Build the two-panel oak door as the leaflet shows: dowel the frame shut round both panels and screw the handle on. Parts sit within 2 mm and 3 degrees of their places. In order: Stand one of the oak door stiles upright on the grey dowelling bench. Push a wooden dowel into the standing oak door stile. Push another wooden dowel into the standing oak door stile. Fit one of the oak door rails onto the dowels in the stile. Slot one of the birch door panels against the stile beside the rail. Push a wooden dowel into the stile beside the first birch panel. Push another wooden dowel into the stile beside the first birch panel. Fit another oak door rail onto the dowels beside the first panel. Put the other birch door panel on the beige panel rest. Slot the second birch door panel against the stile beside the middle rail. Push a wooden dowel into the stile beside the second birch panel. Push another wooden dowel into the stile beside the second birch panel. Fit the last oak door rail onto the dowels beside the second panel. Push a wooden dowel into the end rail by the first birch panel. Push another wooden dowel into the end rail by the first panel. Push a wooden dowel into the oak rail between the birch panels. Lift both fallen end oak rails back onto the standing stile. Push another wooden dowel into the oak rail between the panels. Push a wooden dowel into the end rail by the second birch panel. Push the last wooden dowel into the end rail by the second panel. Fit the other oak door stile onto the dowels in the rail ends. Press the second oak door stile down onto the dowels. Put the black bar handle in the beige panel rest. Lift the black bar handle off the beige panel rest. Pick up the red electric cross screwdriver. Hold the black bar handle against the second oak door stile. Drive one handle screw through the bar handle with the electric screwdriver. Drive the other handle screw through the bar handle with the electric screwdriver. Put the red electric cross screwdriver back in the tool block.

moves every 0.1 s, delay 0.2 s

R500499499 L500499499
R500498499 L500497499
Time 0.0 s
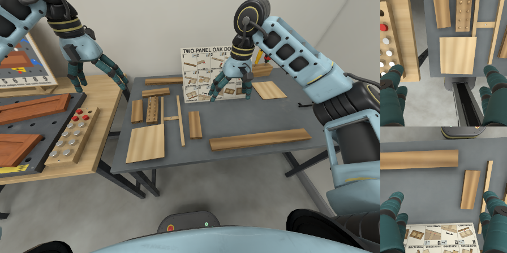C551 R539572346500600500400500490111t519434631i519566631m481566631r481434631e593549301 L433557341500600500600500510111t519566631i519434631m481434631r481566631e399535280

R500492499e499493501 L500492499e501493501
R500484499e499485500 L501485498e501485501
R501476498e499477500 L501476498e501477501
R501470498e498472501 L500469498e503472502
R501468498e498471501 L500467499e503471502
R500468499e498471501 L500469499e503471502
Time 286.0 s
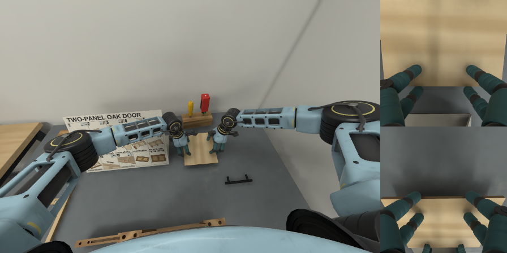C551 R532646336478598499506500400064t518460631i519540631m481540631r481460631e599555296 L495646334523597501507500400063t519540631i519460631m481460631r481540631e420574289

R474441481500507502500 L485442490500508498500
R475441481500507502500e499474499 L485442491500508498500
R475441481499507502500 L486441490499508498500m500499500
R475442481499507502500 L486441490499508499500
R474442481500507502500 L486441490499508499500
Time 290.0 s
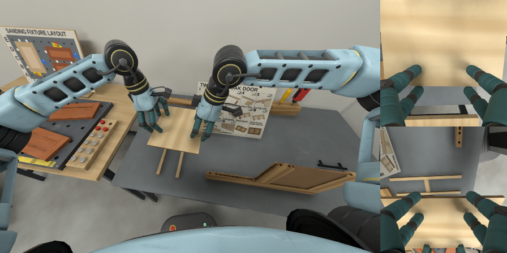C551 R512586318479598504480500402064t519460631i519540631m481540631r481460631e600530296 L475586326523597496480500402063t519540631i519460631m481460632r481540631e406550286

B491524508
B494516506
Rt498500499 B497508503
hold
Lm500497499r500501499
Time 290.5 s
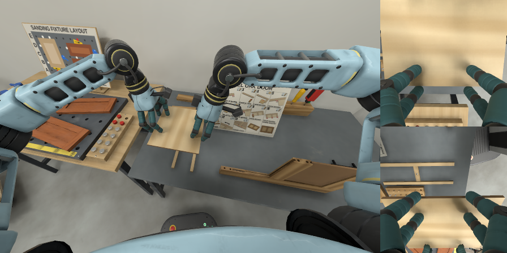C551 R512586318479598504480500402064t518460632i519540631m481540631r481460631e598530295 L475586326523597496480500402063t519540631i519460631m481460632r481540631e404550285

hold
hold
Ri500502499
hold
hold
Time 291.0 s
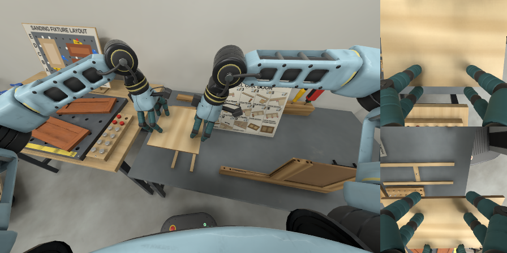C551 R511586318479598504480500402064t518460631i519540631m481540631r481460631e597530295 L475586326522597496480500402063t519540631i519460631m481460630r481540630e402550284

Ri500502500 Lr500501501
Lm500497501
hold
hold
R496517498i500502501 L505518497
R497536498 L506537496
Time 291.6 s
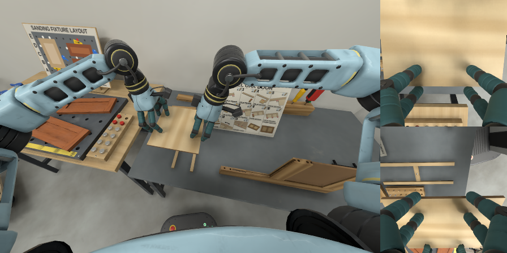C551 R511586318479598504480500402064t518460631i519540630m481540631r481460631e597530295 L475586326522597495480500402063t519540631i519460631m481460631r481540631e402550284

R497552498t498500501 L507552496
R497556498 L507556496r500502500
R497557497 L508557496
R497556497e495522508 L508557495
R497556497i500503500e494522508 L508557494
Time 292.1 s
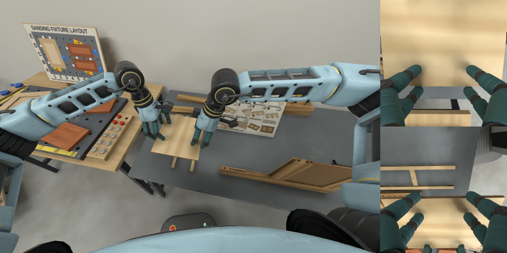C551 R512600318479598504480500402064t519460631i519540631m481540631r481460631e597536297 L475600326522597495480500402063t519540631i519460631m481460631r481540631e401556283

R497556497e492522508 L508557494
R497557497t498500499e491525508 L508557495
R497556497e489526508 L509557495
R497554498e488526507 L508556495e507515500
R496552498 L508553495e510521499
